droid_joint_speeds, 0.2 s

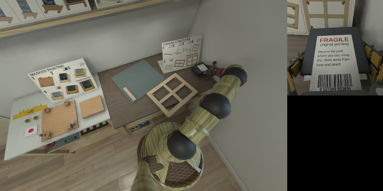R joints 56 61 22 51 74 50 60, 671 -583 40, 78 16 -60, 19 -98 -1, 120. Torso joints 259. Base. Camera 40 168 913, 46 -10 -88, -22 -98 0

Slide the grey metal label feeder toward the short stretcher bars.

[-0.01, -0.10, 0.07, 0.09, 0.05, -0.02, -0.09, 0.18, 0.000, 0.000, 0.000, 0.00]
